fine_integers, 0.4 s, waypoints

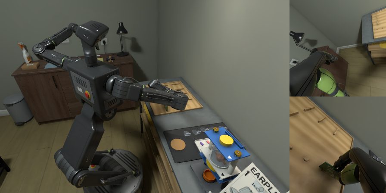R 467 -192 52, -1 -1 -100, 82 -57 0, 0, tips 15 40 124, 23 53 125, 5 52 126, -10 40 62, -21 39 55. L 314 484 384, 0 0 -100, -100 0 0, 96, tips 15 12 123, 21 -106 124, 4 -106 125, -13 -107 122, -28 -104 102. Base. Camera -415 -793 815, 61 57 -55, 67 -74 -3
46653,-19200,5238,27803,14591,-198,0,1492,3955,12380,2321,5252,12508,470,5212,12557,-954,3977,6152,-2054,3893,5531,31368,48394,38435,22204,-22201,9,9600,1504,1199,12309,2110,-10565,12424,399,-10619,12530,-1255,-10690,12154,-2815,-10437,10222,0,0,0

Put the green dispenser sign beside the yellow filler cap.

46649,-19163,5670,27813,14586,-203,24,1802,5816,11578,2127,4392,12182,483,4146,12041,-954,3977,5852,-2054,3893,5331,31375,48384,38435,22203,-22200,9,9600,1500,1196,12309,2112,-10563,12425,399,-10617,12531,-1257,-10691,12154,-2817,-10435,10223,15,-1,6
